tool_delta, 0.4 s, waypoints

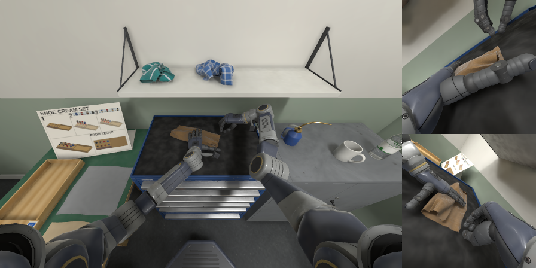R 130 542 556, -33 94 10, -88 -35 32, 5, tips 15 37 124, 21 57 126, 4 57 125, -12 57 122, -28 59 109. L -7 631 503, 8 91 41, 3 41 -91, 96, tips 122 -2 32, 27 -144 96, 4 -153 102, -18 -145 97, -40 -124 84. Base. Head 0 46. Camera 1549, 0 72 70, 100 0 0

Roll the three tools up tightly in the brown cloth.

R500501501500500500501t500499500i500500500m500499500r500500500l500501500 L504486509500499501500t500502499i500500500m500500500r499501500l500502502 B500500500 E504497
